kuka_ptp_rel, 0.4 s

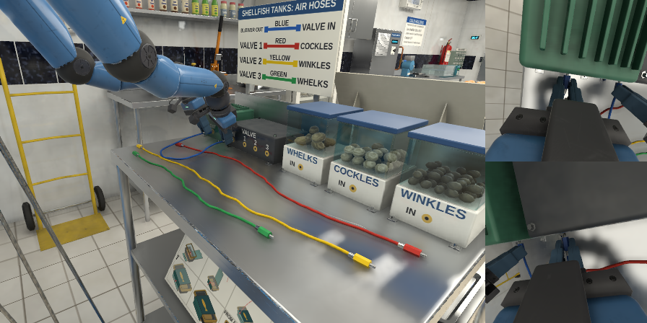R joints -27 35 48 7 -52 28, 663 99 40, 42 31 -85, 0 -94 -34, 13. L joints 7 25 67 15 -71 -8, 664 235 40, 38 -20 -90, -2 -98 21, 13. Torso joints 802. Base. Camera 101 -689 324, 59 73 -35, 79 -62 3

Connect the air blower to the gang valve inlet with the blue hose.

R: PTP_REL {A1 1.03, A2 6.65, A3 -12.70, A4 1.47, A5 5.63, A6 -2.35}
R: GRIP(0.3)
L: PTP_REL {A1 -0.35, A2 4.61, A3 -7.97, A4 0.14, A5 3.07, A6 -0.49}
L: GRIP(0.0)
SET_base({forward -0.9, left -0.1, turn_left 0.04})
